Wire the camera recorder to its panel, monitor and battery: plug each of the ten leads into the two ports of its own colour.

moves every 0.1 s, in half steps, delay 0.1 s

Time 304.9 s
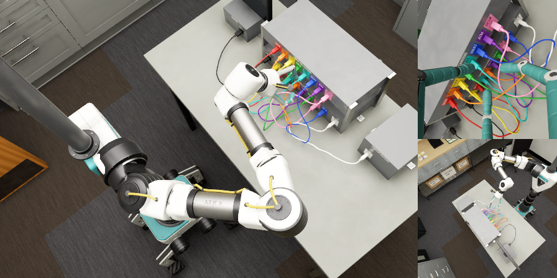C567 R523791409547581536436559451044t500472700i525514700m475514700e508730294

hold
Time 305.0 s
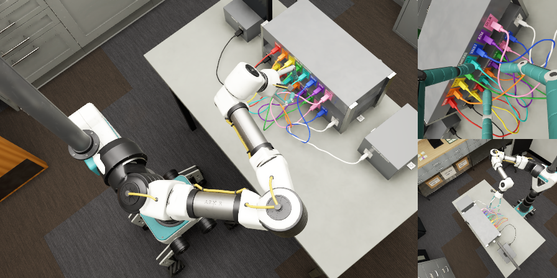C567 R523791409547581536436559451044t500472700i525514700m475514700e508730294

done
